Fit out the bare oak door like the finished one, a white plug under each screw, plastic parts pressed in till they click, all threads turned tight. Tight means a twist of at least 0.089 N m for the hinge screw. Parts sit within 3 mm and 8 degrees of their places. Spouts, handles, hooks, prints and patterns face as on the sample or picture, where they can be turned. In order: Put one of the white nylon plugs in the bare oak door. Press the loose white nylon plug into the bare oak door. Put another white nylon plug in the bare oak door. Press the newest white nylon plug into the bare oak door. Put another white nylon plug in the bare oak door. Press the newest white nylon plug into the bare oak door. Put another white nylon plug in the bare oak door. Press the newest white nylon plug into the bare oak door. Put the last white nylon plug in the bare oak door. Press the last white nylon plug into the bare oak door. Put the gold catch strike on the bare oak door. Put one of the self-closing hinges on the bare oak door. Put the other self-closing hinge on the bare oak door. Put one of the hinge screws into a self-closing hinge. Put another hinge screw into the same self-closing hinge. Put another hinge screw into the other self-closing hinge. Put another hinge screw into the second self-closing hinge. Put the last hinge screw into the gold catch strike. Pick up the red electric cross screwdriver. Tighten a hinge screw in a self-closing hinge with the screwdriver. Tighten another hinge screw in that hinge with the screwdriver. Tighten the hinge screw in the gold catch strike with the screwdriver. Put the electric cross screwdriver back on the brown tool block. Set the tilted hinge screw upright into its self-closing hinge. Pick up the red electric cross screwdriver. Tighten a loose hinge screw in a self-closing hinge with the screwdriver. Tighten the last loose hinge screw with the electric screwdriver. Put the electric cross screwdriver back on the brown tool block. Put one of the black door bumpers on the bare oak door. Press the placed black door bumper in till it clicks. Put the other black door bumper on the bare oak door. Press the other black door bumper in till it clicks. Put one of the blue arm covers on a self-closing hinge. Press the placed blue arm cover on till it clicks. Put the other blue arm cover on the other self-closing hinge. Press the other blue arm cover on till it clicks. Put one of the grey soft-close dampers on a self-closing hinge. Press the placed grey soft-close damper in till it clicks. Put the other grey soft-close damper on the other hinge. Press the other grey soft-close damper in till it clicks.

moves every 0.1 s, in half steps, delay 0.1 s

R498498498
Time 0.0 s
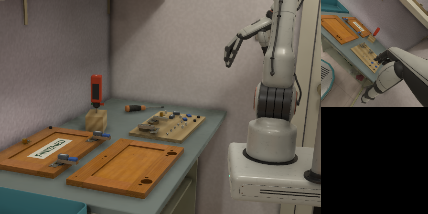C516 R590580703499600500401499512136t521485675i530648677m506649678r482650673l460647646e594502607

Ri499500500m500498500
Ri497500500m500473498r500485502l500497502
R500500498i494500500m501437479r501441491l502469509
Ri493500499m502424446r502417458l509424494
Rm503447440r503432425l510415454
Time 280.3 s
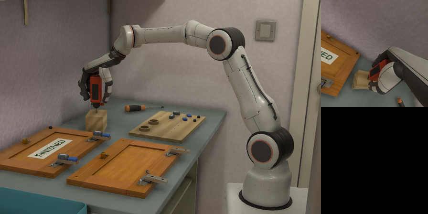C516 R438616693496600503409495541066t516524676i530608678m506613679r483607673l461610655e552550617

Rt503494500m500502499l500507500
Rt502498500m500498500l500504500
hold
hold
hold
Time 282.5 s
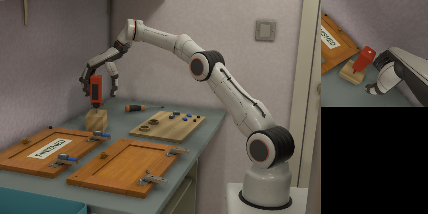C516 R440615712500600499400500506083t521511678i529623680m506608675r483614672l461619655e541572640

Rt500481497i494517496m505473445r503461432l508445438
Rm503492470r502487452l503473441
Ri499503499m500499487l501498467
Rr500500493l501501492
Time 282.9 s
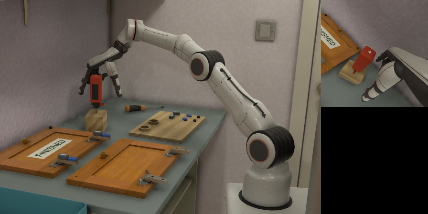C516 R440615712500600499400500507098t521486676i521648676m509562610r486557601l470553597e541572640

Rt500499500m499500497l501500497
Rl501500498
Rt500506501i500498500l500501497
R504490498t500512502i500493502
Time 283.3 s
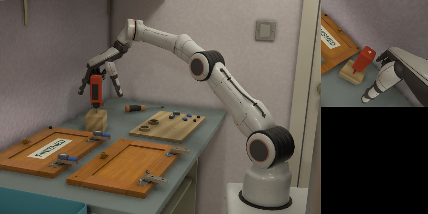C516 R440615712500600499400500506100t521484675i521648676m509562606r486557594l470554587e541572640

R508482497t500515501i500489501l500501499
R523484492i500485501
R545494484t500505500i500487500
R568498476i500488500
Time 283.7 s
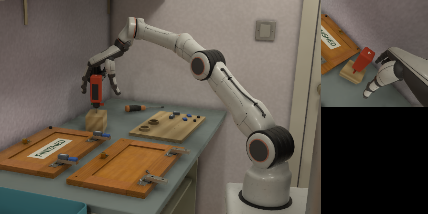C516 R442613711500600499400500506078t521499679i521635678m509562606r486557594l470555585e542570639

R586500471t500501498i500487500
R595504466t500508499i500487500
R601506463t500511500i500488495
R599508455500498496500t500512500i500488487
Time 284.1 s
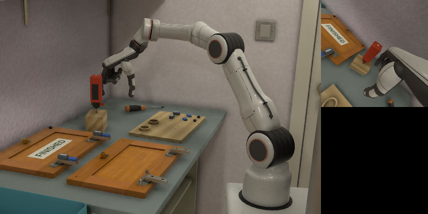C516 R459614706499600500400499507065t521504677i521618678m509562606r486557594l470555585e556553628

R588508446498494496500t500512500i502488480
R562510430496490494500t500511497i502489485
R537512415493484493500t500510492i502490493
R518516400491478493500t501510484i501490498
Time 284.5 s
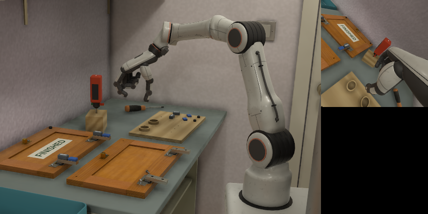C516 R477616695499600500400499503041t521519676i523600658m509562606r486557594l470555585e569543615

R511518393489476493500t501509481i501489499
R509516393489476493500t502510487i501494500
R507516389489476493500t502510494i501495500
R507516391489476493500t501509499
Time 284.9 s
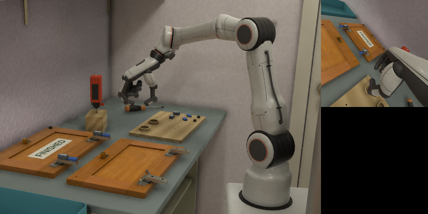C516 R481620673504600495401503487022t523533656i525589657m509562605r486557594l470555585e573540606

R507518391489476493500
R507518391488476495500t500504500
R507516391488476495500
R507516391488476495500t501503500
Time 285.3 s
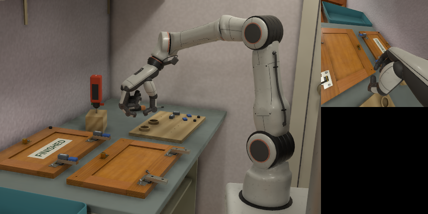C516 R483624649509599490405506470011t524542655i525587657m509562605r486557594l470555585e577538598

R507516391488478497500t500504500
R507518391488478497500t500501499i500498499l500500499
R507516391486476497500t501505497i501493497m500500497r500501497l501501497
R507518391486476497500t500501499i500499499m500501500r500501500l501500500
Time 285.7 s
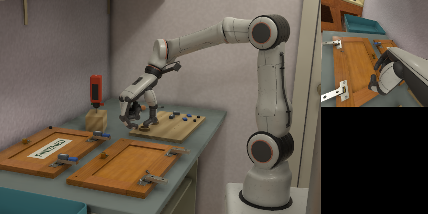C516 R485628626513598485411505454007t524546655i525586656m509562605r486557594l470555585e580537593

R507518391486478497500t500505499i500497499m500500498r500500498l501500498
R507516391486478497500t500500502i499503502m500500502r500499502l500500501
R507516391486476499500l500500501
R505516397486478499500t500498501r500500502
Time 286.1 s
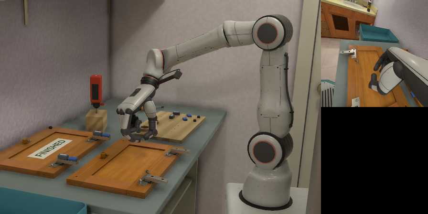C516 R487632602518596480421502439002t525549654i526583655m509562604r486557592l470556583e582537590

R506516405488482499500i500501500
R504522425490486499500
R504530448492490501500
R502536474494494501500
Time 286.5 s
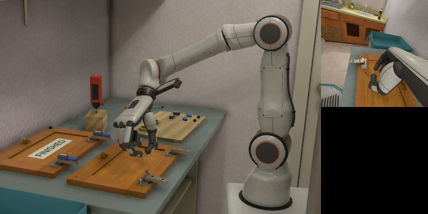C516 R489636582522595476430498428005t525547655i525586656m509562605r486557594l470556585e582537589

R499534492496498500500
R498524498
hold
hold
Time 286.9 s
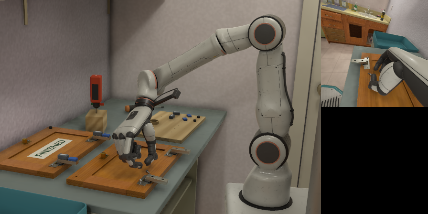C516 R489643579523594474432497427005t525547655i525586656m509562605r486557594l470556585e578537591

hold
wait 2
R500500502
hold
hold
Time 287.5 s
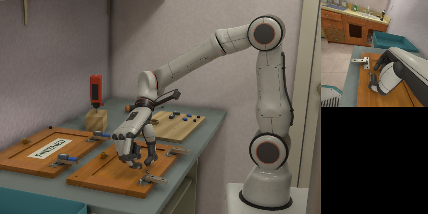C516 R489643579523594474432496427005t525547655i525586656m509562605r486557594l470556585e578537591

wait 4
R504502498
R508506495
R512508495
R512510495
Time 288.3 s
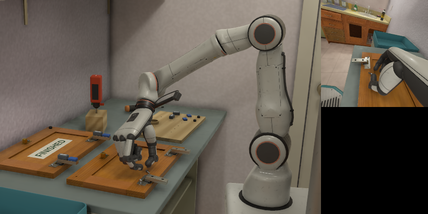C516 R490644578523594474432496427005t525547655i525586656m509562605r486557594l470556585e578537591

R508512497
R504510500
R500506500
hold
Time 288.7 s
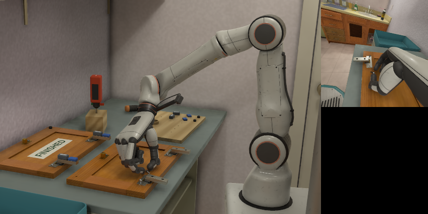C516 R491646578523594474432496427005t525547655i525586656m509562605r486557594l470556585e578537590

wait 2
Rt499505500i500495500
hold
Rt500505500i501495500
Rt500503500i500495500
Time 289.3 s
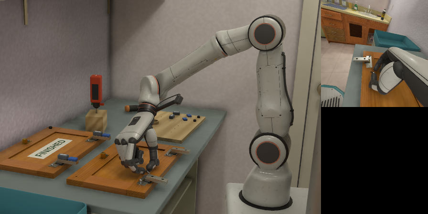C516 R491647578523594474432496427000t524551654i525582657m509562605r486557594l470556585e578537591

Rt500503500i500495500
Rt500503500i500495500
Rt500499500i500499499
Rt500501499i500498498m500500498r500500498l500500498
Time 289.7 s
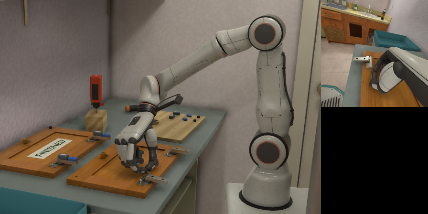C516 R491646578523594474432496427000t524554655i526578657m509562605r486557594l470556585e578537591

Rm500500496r500500496l501500496
Ri500497499m500500495r500500496
Ri500498500m500500496r500500496l501501497
Rm500500496r500501497l500501497
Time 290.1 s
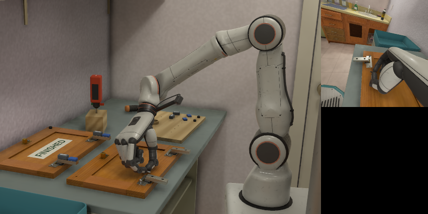C516 R491647578523594474432496427000t524554654i526577656m509562602r486557591l470556582e578537591

Rt500502499r500501497
R502498500r500502498
R502496500m500500499
R502492502
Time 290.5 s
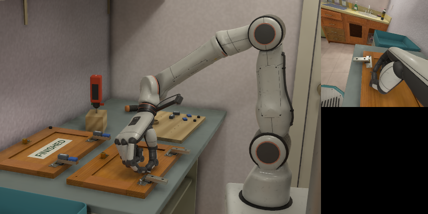C516 R491646578523594474432496427000t524553654i526576656m509562598r486558587l470557578e578537590

R500486502
R500484500
R500482500
R502480502
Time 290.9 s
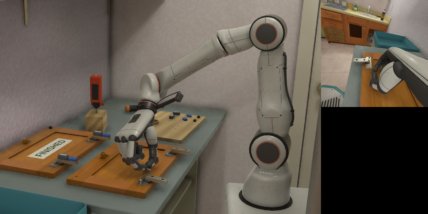C516 R491645578523594474432496427000t524553654i526576656m509562597r486559586l470557578e579537590

R503476506502502498500
R505480514504506496500
R506490526508508495500
R509496537511512493500
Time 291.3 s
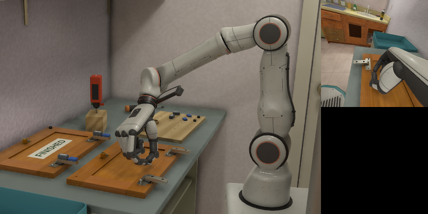C516 R491640579524594475431498428000t524553654i526576656m509562597r486559586l470557578e582537589

R512498549515516491500
R515498559519520490500
R516498565523524488500
R518500571525526488500
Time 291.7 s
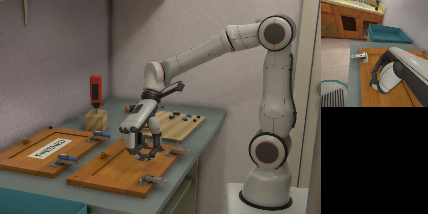C516 R494640590527595482423510437000t524553654i526576656m509562597r486559586l470557578e586537588

R518500573527526490500
R518498575527524490500
R518498573527524490500
R518500573529524491500
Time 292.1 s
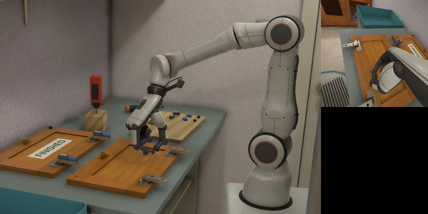C516 R497640604531595492414524454000t524553654i526576656m509562597r486559586l470557578e590537586

R518500573529524491500
R518498573530524493500
R518500573530524493500
R518500573532524493500
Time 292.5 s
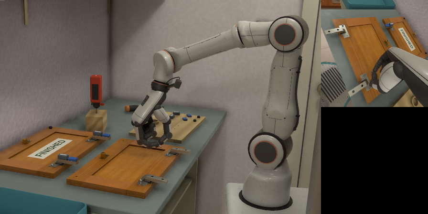C516 R502640622538593505410538480000t524554654i526576656m509562597r486559586l470557578e593537584

R518500573532524495500
R518500573532524497500
R518500573532522497500
R516500573532522497500
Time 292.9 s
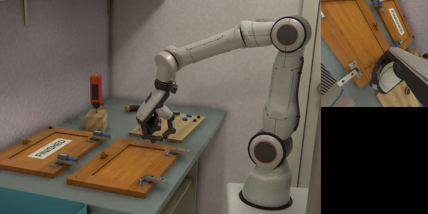C516 R506640639543589516410542507000t524554654i526576656m509562597r486559586l470557578e594537583

R518502573532522497500
R518502573534522499500
R518502573534520499500
R518502571534520501500
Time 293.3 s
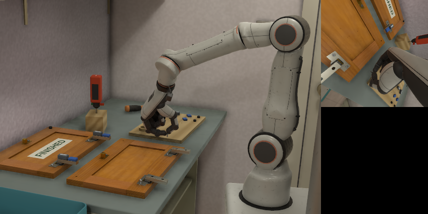C516 R510640656548583527414539532000t524554654i526576656m509562597r486559586l470557578e593537584

R518502573534520501500
R518502573534520503500
R516502571534518503500
R518502571536518503500
